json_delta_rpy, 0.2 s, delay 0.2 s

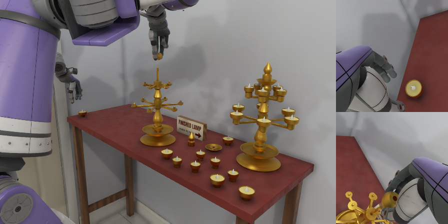R 468 -82 337, 1 0 -100, 95 31 1, 25, tips 16 27 124, 24 66 125, 6 67 125, -10 43 56. L 506 426 99, 4 2 -100, -92 -40 -4, 46, tips 15 -16 125, 24 -78 125, 6 -77 125, -10 -40 66. Base. Camera -406 -649 431, 82 49 -29, 51 -86 1

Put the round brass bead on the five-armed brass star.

{"right": {"position": {"x": -0.3, "y": -0.2, "z": -1.7}, "grip": 0.10}}
